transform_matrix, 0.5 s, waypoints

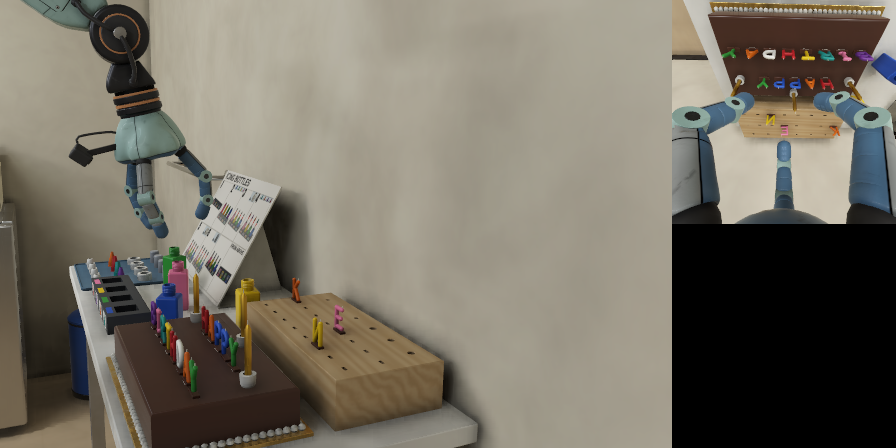R 344 -21 281, 23 0 -97, 46 88 11, 70, tips 0 -43 147, 37 22 147, -37 22 146. Base. Camera 175 -924 433, 42 89 -17, 91 -42 2
matrix: -0.855 0.464 0.234 0.344 0.478 0.879 0.002 -0.021 -0.204 0.114 -0.972 0.281; gripper: 0.070; thumb: 0.000 -0.043 0.147; index: 0.037 0.022 0.147; middle: -0.037 0.022 0.146
base: 0.000 0.000 0.000

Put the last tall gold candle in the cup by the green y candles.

matrix: -0.849 0.472 0.237 0.344 0.487 0.873 0.005 -0.019 -0.204 0.120 -0.972 0.281; thumb: 0.000 -0.043 0.146
